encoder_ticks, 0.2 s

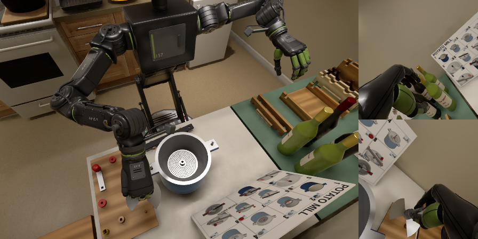R joints 77 43 -61 87 46 -86 37, 617 -290 220, 1 -18 -98, 100 -9 3, 0, tips 15 36 124, 16 55 125, 6 44 64, -10 41 57, -21 40 52. L joints 140 80 -120 132 54 -64 58, 472 316 339, 45 10 -89, -89 3 -45, 51, tips 15 -14 124, 21 -80 125, 4 -80 126, -13 -80 122, -28 -82 109. Torso joints 406. Base. Camera 775 -247 759, -53 24 -81, 40 91 0
2928,2537,1351,3035,2574,1072,2470,0,15,36,124,16,55,125,6,44,64,-10,41,57,-21,40,52,3646,2955,683,3547,2668,1318,2705,51,15,-14,124,21,-80,125,4,-80,126,-13,-80,122,-28,-82,109,406,0,0,2048

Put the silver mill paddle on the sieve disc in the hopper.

2962,2510,1378,3017,2667,1072,2348,0,16,48,120,18,44,121,6,45,63,-11,42,56,-21,40,51,3647,2955,683,3547,2668,1318,2705,50,15,-13,124,21,-80,125,4,-80,125,-13,-80,122,-28,-82,109,406,0,0,2048
